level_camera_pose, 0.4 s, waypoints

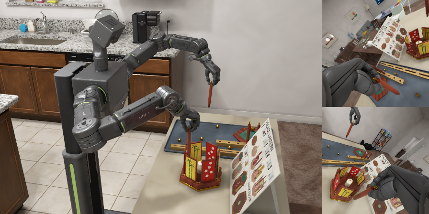R 98 653 1173, 3 99 11, 89 -7 45, 8, tips 13 28 105, 18 49 105, 3 47 106, -8 34 56, -18 33 50. L 246 652 1642, 0 100 0, -73 0 69, 8, tips 13 -28 104, 19 -50 106, 3 -47 105, -8 -34 56, -18 -33 50. Base. Camera 979, -1 43 90, 100 2 0
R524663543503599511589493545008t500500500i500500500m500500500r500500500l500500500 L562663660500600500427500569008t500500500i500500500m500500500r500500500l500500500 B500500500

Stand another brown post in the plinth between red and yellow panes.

R533691549501600504594497533000t501508498i500495498m500498500l500500501 L556678633502600498427503568000t501493497i499506498m500502499
